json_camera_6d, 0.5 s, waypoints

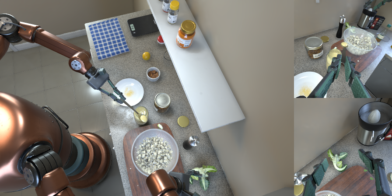R 210 377 789, 63 37 68, -15 92 -36, 92. L -136 5 975, 68 65 34, -58 76 -29, 12. Camera 1156, 1 -36 -93
{"right": {"position": [0.210, 0.377, 0.789], "rotation": [0.761, -0.128, -0.636, -0.151, 0.919, -0.365], "gripper": 0.092}, "left": {"position": [-0.136, 0.005, 0.975], "rotation": [0.450, -0.001, -0.893, -0.577, 0.763, -0.292], "gripper": 0.012}}

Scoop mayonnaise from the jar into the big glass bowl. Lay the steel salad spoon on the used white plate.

{"right": {"position": [0.210, 0.378, 0.789], "rotation": [0.761, -0.127, -0.636, -0.150, 0.919, -0.364], "gripper": 0.092}, "left": {"position": [-0.101, 0.096, 0.920], "rotation": [0.515, 0.063, -0.855, -0.579, 0.760, -0.294], "gripper": 0.000}}
